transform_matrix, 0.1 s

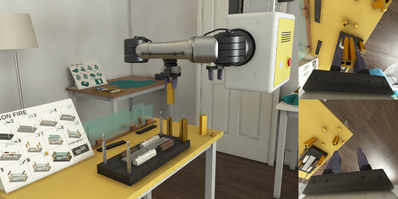R 340 -360 1109, 0 0 -100, -60 -80 0, 44. L 457 -66 1100, 0 -1 -100, -99 -15 0, 30. Base. Camera -319 1151 1369, 59 -78 -23, -80 -60 -3
right matrix: 0.801 -0.598 0.001 0.340 -0.598 -0.801 0.000 -0.360 0.000 0.000 -1.000 1.109; gripper: 0.044
left matrix: 0.149 -0.989 0.004 0.457 -0.989 -0.149 -0.006 -0.066 0.007 -0.003 -1.000 1.100; gripper: 0.030
base: 0.000 0.000 0.000

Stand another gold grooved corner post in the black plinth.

right matrix: 0.801 -0.598 0.002 0.340 -0.598 -0.801 -0.001 -0.360 0.003 -0.001 -1.000 1.109
left matrix: 0.132 -0.991 -0.005 0.444 -0.991 -0.132 -0.008 -0.007 0.008 0.006 -1.000 1.111; gripper: 0.000
